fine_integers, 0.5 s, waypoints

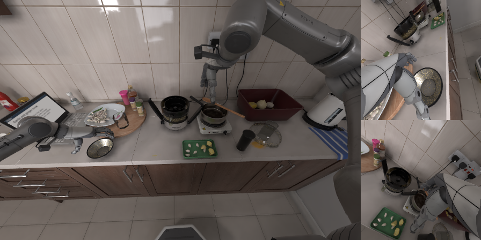R 547 -128 362, 0 0 -100, 100 0 0, 104, tips 9 -10 133, 25 112 135, 7 113 135, -11 113 131. L 520 414 76, 1 -1 -100, -54 84 -2, 104, tips 6 37 116, 25 -138 116, 6 -139 116, -12 -140 112. Base. Head -3 43. Camera 138 -3 599, 73 -4 -68, -5 -100 0
54740,-12829,36225,22211,22214,-45,10370,876,-995,13308,2490,11223,13492,654,11267,13535,-1139,11307,13135,51989,41353,7643,-8885,30074,-265,10370,586,3748,11613,2491,-13819,11559,618,-13892,11633,-1165,-13962,11245,0,0,0,-508,7491

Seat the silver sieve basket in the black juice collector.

54713,-12838,36235,22220,22222,-28,10370,877,-993,13308,2491,11221,13493,655,11266,13535,-1140,11305,13136,52238,41261,4560,-8754,30121,-275,10370,591,3699,11547,2487,-13833,11550,619,-13898,11634,-1169,-13961,11250,-1,25,2,-508,7489
